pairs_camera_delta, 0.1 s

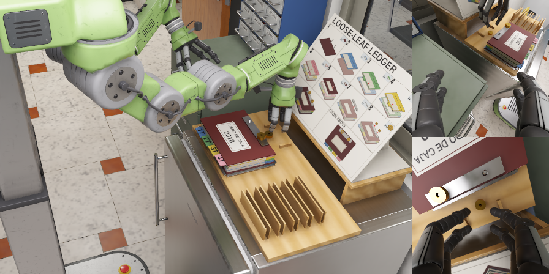R 217 -42 1514, -6 76 65, 3 -65 76, 35, tips 19 -25 147, 18 25 147, -18 26 147, -18 -25 146. L -14 -222 1635, 52 85 12, -53 43 -73, 126, tips 18 74 147, 18 -74 147, -18 -74 147, -18 74 147. Base. Camera 1015, 5 -76 -65

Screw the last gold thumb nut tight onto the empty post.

R: position x=+0 y=+2 z=+4 rotation rx=+0.6 ry=-2.3 rz=-2.6 grip=+1 thumb thumb_x=+0 thumb_y=+0 thumb_z=+0 index index_x=+0 index_y=+1 index_z=+0 middle middle_x=+0 middle_y=+0 middle_z=+0 ring ring_x=+0 ring_y=+0 ring_z=+0 | L: position x=+0 y=+0 z=+0 rotation rx=+0.0 ry=+0.0 rz=+0.1 | base forward=+0 left=+0 turn_left=+0.0
